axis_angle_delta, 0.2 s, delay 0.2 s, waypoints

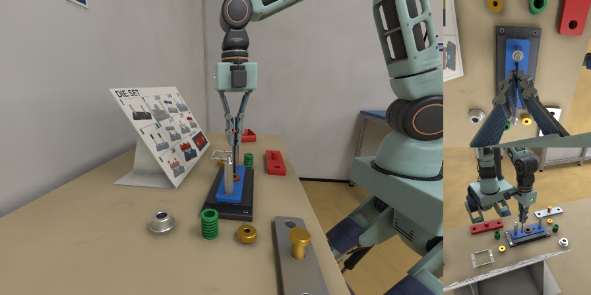R 496 -35 136, 0 1 -100, -100 -9 0, 4. Base. Camera 565 467 272, -7 -95 -30, -100 7 -1

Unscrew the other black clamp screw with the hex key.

position: 0.0 0.0 -0.1; rotation: 0.00 -0.01 -1.00 47.3; gripper: 0.0
base: 0.1 0.0 0.0
